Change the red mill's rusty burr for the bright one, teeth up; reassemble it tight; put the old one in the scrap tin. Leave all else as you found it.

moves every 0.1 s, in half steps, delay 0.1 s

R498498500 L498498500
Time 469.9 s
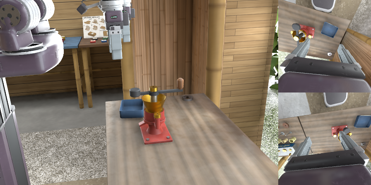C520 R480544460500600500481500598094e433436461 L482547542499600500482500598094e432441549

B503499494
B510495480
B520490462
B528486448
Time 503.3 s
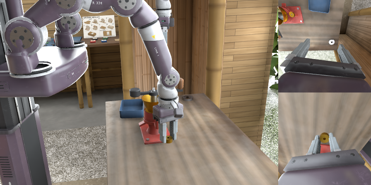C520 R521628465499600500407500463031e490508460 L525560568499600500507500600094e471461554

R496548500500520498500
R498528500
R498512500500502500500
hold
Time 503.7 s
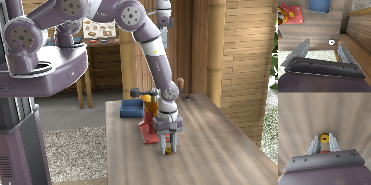C520 R521635465500600500404500472031e491514460 L525560568499600500507500600094e471461554

hold
hold
R498502500500498500510
R498498500500498500511
hold
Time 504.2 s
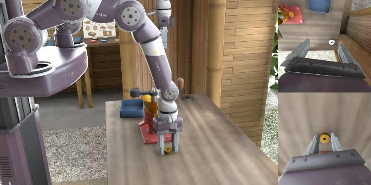C520 R521635465500600500404500471042e491514460 L525560568499600500507500600094e471461554

R498494498
R496486498
R496474500500502500500
R498460500500514500500
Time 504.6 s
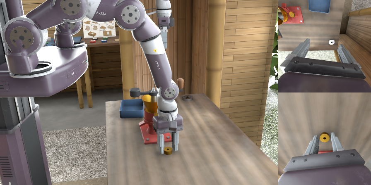C520 R521632465500600500404500472042e491512460 L525560568499600500507500600094e471461554

R500448498500528500500
R498424498500544500500e492432496 Le500502500
R498400500500556502516
R500384502500566502500
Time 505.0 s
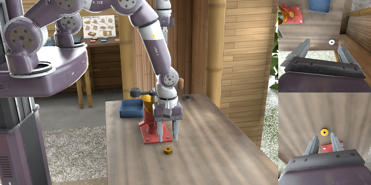C520 R521620465501600500400501495045e489503460 L525560568499600500507500600094e471461554

R498378506500574502500
R492382526500580500500
R484390550500584502500
R476412580500582502500
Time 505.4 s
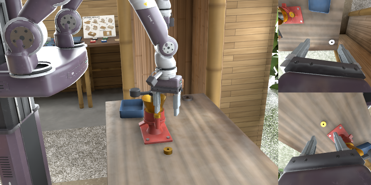C520 R519592470501600500416501555058e478479461 L525560568499600500507500600094e471462554

R470434600500578502500
R468448610500574502500
R468456608502570502500
R472470590502562502500
